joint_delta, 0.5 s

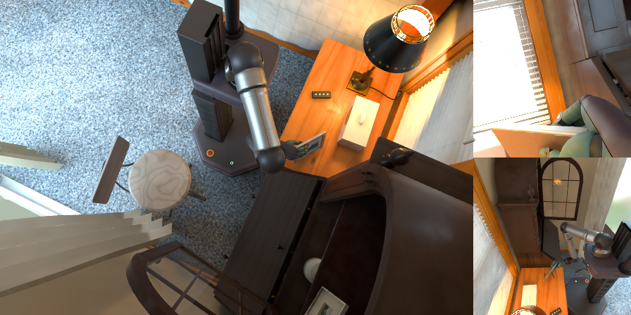R joints 50 103 1 103 117 97 -152, 402 -55 135, 64 63 -44, 77 -47 44, 0, tips 16 38 124, 21 54 125, 5 52 124, -13 49 121, -27 49 109. Torso joints 817. Camera 263 -490 1492, -9 18 -98, 91 42 0

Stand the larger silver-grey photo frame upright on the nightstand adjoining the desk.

R504537503459502497506500t499537479i498478489m500489494r501497498l500500500
